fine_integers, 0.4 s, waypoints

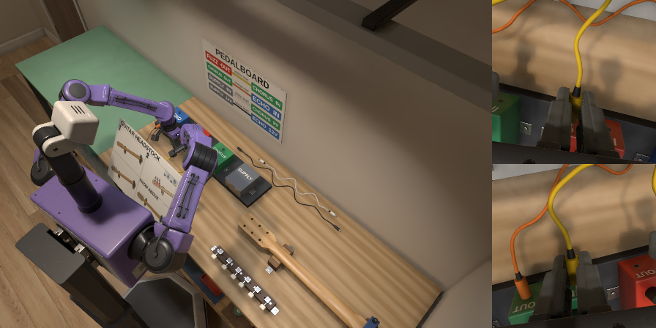R 521 75 945, 4 17 -98, 19 96 18, 13. L 539 176 946, -4 -17 -99, 20 97 -17, 13. Base. Camera -139 -675 2214, 49 35 -80, 57 -82 -1
52141,7485,94548,3080,30958,2760,1262,53919,17564,94554,-3100,-30957,2685,1259,0,0,0

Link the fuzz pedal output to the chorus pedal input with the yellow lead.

51407,7274,92699,3097,31036,2676,0,53267,17329,92731,-3094,-30957,2683,0,-1,0,-1
